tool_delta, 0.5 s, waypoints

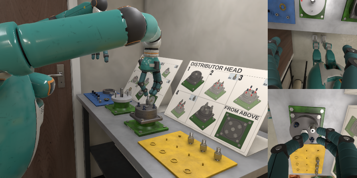R 69 207 810, -1 100 1, 83 0 56, 16, tips 0 -17 146, 12 16 147, -12 16 147. L -155 80 942, 0 100 0, 49 0 -87, 126, tips 0 75 145, 12 -74 147, -12 -74 147. Base. Camera 355, 1 23 97, 100 -2 0

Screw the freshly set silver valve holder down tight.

R502506501500500373500t500500500i500500501m500500500 L500500501500500500500
